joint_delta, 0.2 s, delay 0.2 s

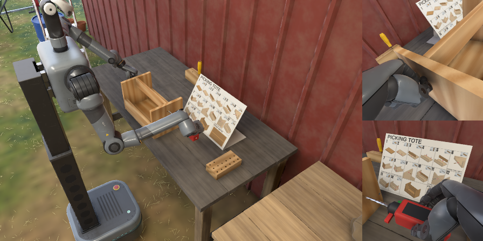R joints 3 14 11 97 48 -71 -6, 544 -278 954, -5 51 -86, 99 10 0, 35, tips 17 20 124, 26 71 125, 6 72 124, -15 72 120. L joints 27 88 -70 109 87 -11 6, 471 347 936, -9 -23 -97, -94 34 1, 0, tips 37 -65 101, 25 -45 64, 6 -41 65, -13 -38 59. Torso joints 836. Base. Camera -81 -1274 2048, 37 66 -66, 86 -51 -1

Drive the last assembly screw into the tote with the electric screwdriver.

R495507491505506506509485t507552475i497468488m500482493r498494499 L499500500501493501506501t499496497i500500499m500500500r500500500 B500500500
